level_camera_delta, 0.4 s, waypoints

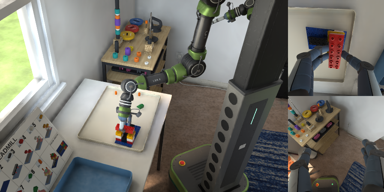R 552 804 1820, -33 69 65, 89 0 45, 126, tips 0 -75 146, 12 74 147, -12 74 147. L -61 1060 1037, 1 100 3, -30 4 -95, 25, tips 0 20 144, 12 -23 146, -12 -23 146. Base. Camera 1166, 2 63 78, 100 -4 0

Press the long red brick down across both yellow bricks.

R500500500500500500500 L500504498499501500485t500477490i500521492m500523491 B500500500
